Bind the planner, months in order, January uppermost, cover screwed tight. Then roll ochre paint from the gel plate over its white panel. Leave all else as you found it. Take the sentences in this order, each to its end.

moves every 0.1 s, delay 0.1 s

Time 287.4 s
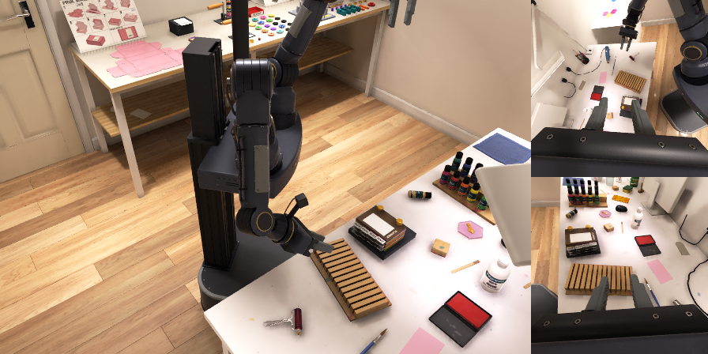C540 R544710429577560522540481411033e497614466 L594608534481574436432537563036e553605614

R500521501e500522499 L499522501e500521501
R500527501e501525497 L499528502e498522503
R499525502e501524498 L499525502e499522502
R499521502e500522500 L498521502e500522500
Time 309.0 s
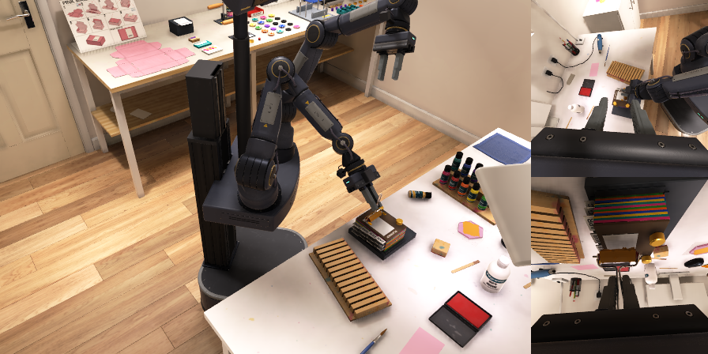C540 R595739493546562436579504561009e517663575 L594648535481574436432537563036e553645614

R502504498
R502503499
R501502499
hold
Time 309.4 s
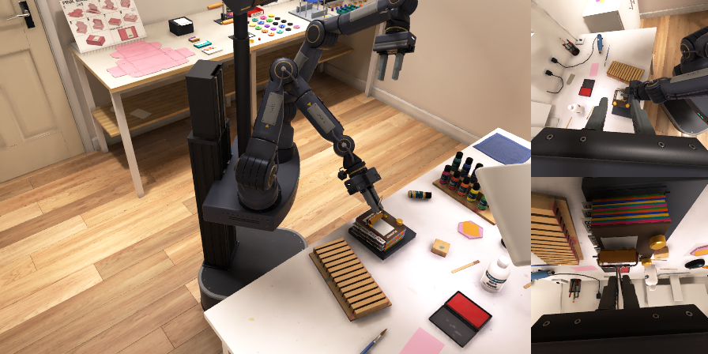C540 R596741492546562436579504561009e519664575 L594648535481574436432537563036e553645614

R499501499499500500500
R499501500
R499501500
R499501500
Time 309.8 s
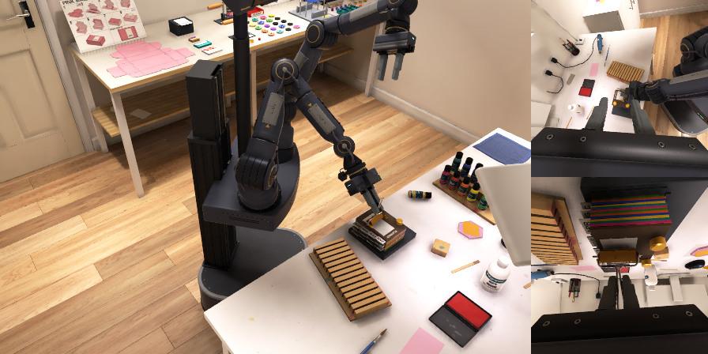C540 R596741492546561436579505561009e520665576 L594648535481574436432537563036e553645614

R499501500
R499501500
R499501500
hold
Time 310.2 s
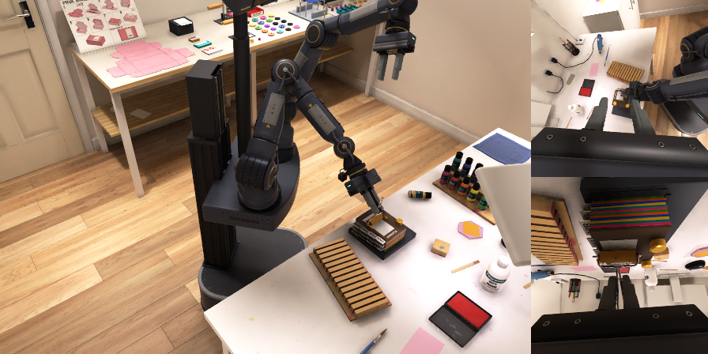C540 R596742492546561436579505561009e521665576 L594648535481574436432537563036e553645614

R499499500
hold
hold
hold
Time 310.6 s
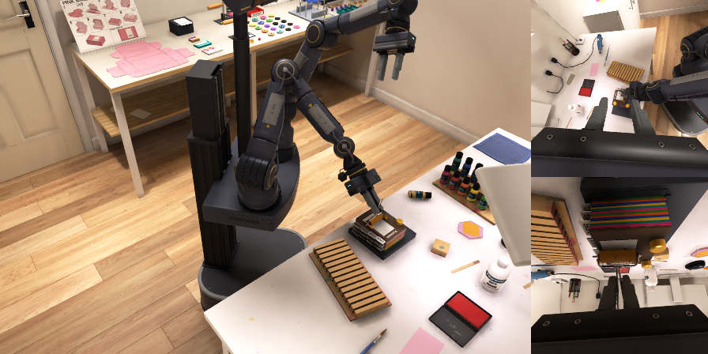C540 R596742492546561436579505561009e520665576 L594648535481574436432537563036e553645614

hold
hold
hold
R499500500
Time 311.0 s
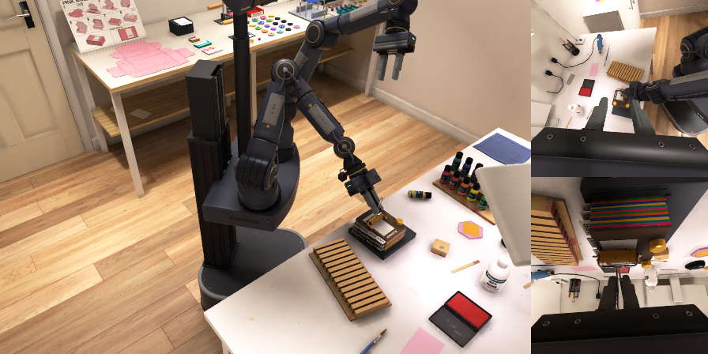C540 R596742492546561436579505561009e521665576 L594648535481574436432537563036e553645614

R498500501
R494500506
R491500510
R489500513
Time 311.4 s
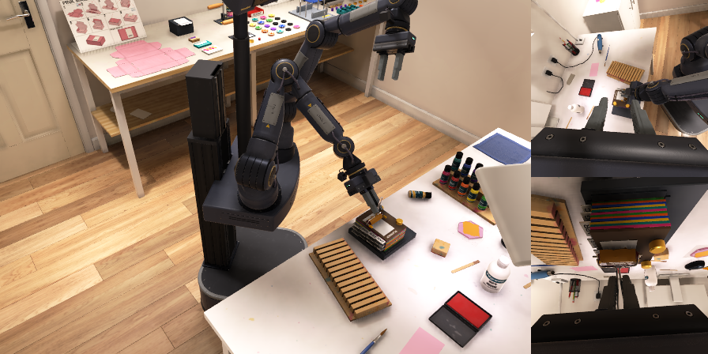C540 R595742493546561436579505561009e519666577 L594648535481574436432537563036e553645614

R490500511
R493500507
R498500501
R503500495
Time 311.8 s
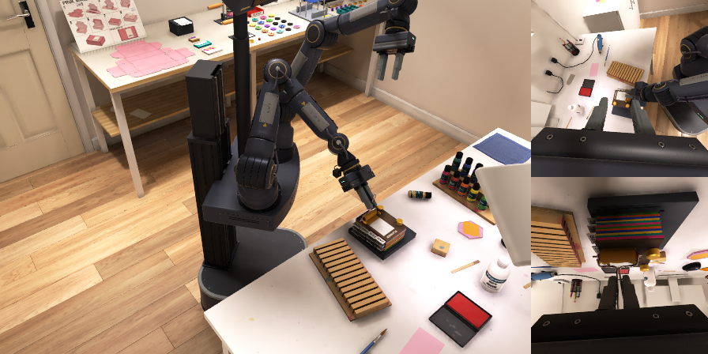C540 R592742497546561436579505561009e514667580 L594648535481574436432537563036e553645614

R507500490
R510500485
R513500482
R513500482
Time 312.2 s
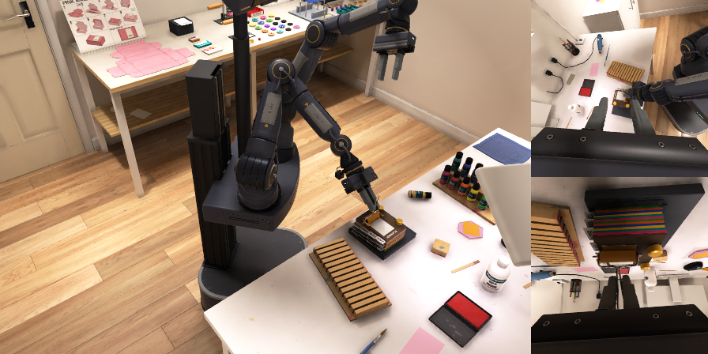C540 R594742494546561436579505561009e518666577 L594648535481574436432537563036e553645614

R513500482
R513500482
R514500482
R513500482
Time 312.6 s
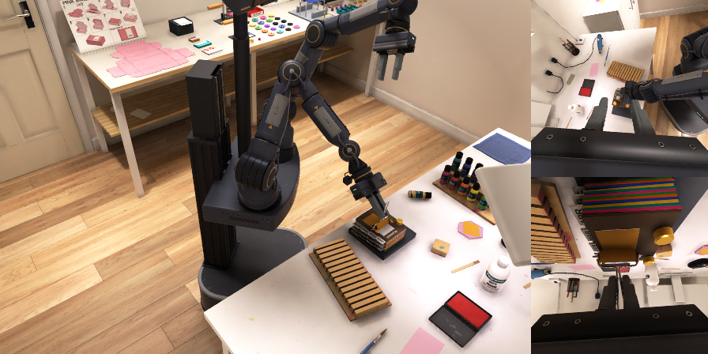C540 R600742487546561436579505561009e527664572 L594648535481574436432537563036e553645614

R512500484
R508500489
R504500494
hold
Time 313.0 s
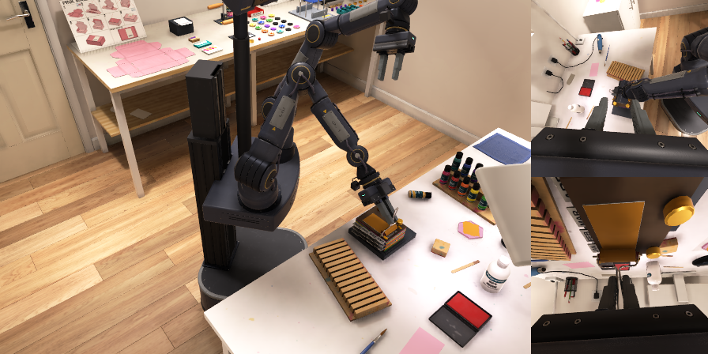C540 R605742480546561436579505561009e534663566 L594648535481574436432537563036e553645614

hold
hold
hold
hold
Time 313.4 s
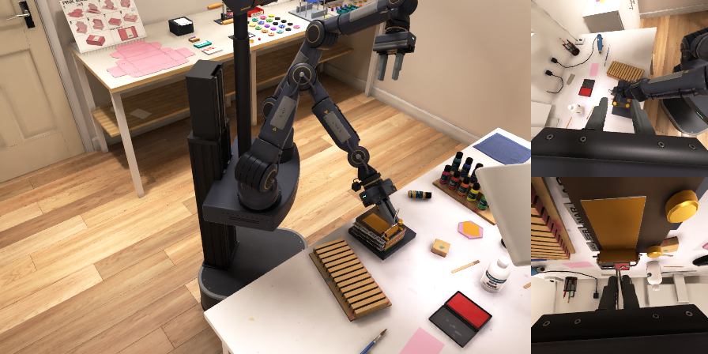C540 R606742480546561436579505561009e534663566 L594648535481574436432537563036e553645614

R499497500
R498492500
R496483504
R491475510
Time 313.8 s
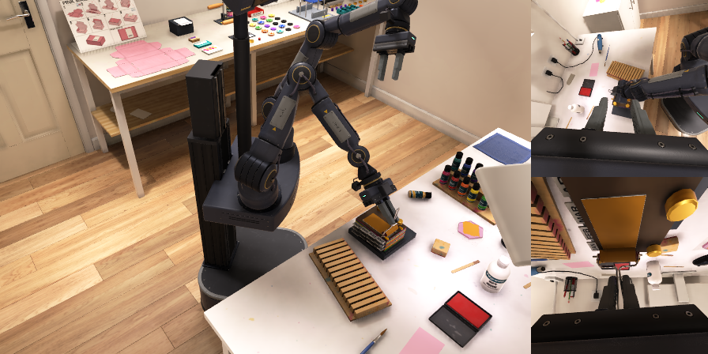C540 R606741480546561436579505561009e533663565 L594648535481574436432537563036e553645614

R483473521
R476476529
R473485532
R475492530
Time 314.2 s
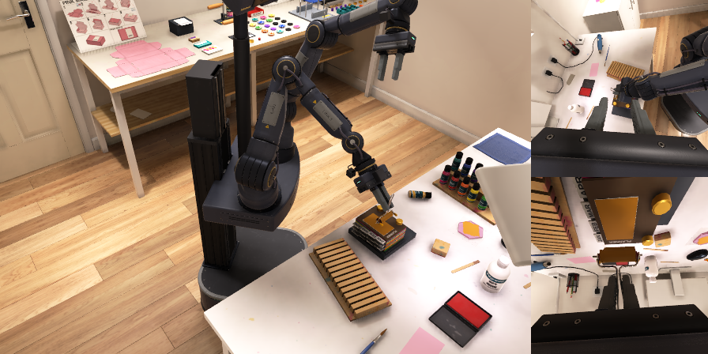C540 R600731487547561436579504562009e519659570 L594648535481574436432537563036e553645614

R483497521
R490499511
R496500504
R498500501
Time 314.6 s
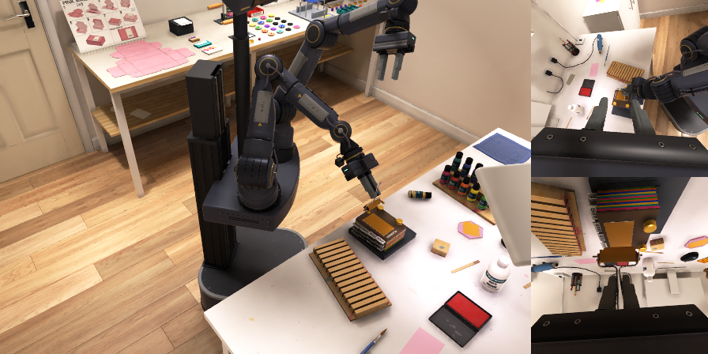C540 R592729496546561436579505561009e507661576 L594648535481574436432537563036e553645614

hold
hold
R501501494502501499500
R503503486504503498500
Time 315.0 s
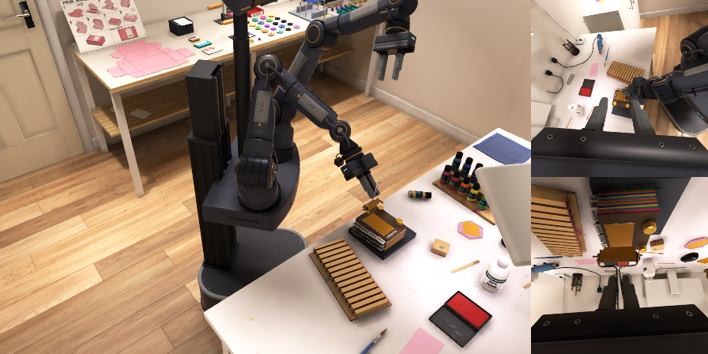C540 R592730497546561436579505561009e507662576 L594648535481574436432537563036e553645614

R507509469509507496500
R509514453513511493500
R508518441518515491500
R503518439520517490500
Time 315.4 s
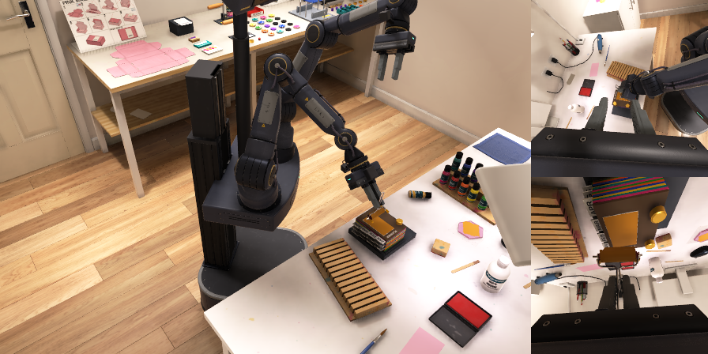C540 R595733485544566439584494554009e518656566 L594648535481574436432537563036e553645614

R495517442522519489500
R487516446522519488500
R481513454522519488500
R475512459522519488500
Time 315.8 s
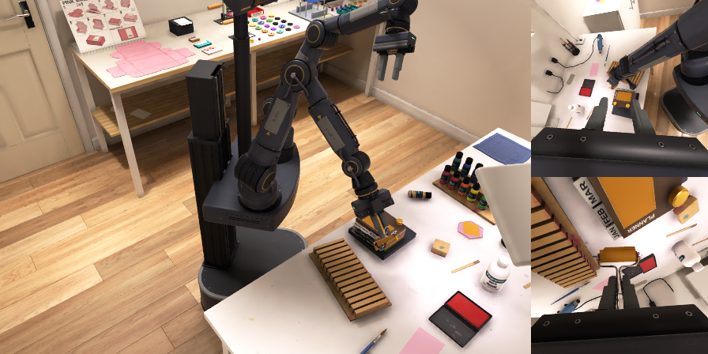C540 R594741462540577450592469525009e529646535 L594648534481574436432537563036e553645614

R470511465522518489500
R465510469522518489500
R460509473522519489500
R457509476522519489500
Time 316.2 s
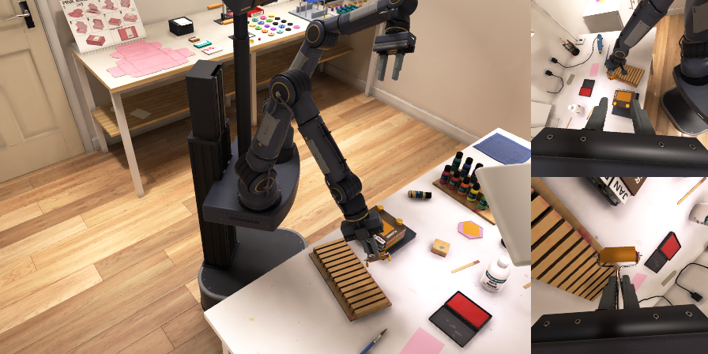C540 R583746446542584464587452488009e519641506 L594648534481574436432537563036e553645614

R455509479522518490500
R454508481521518490500
R452508482521518490500
R450510483521518490500
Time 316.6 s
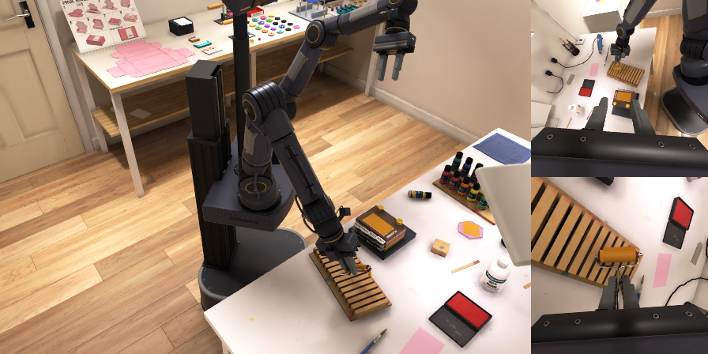C540 R565750437547586479571449451009e502642489 L594648534481574436432537563036e553645614

R450510482521518489500
R451511481521519489500
R450513480522520489500
R453514480522519489500
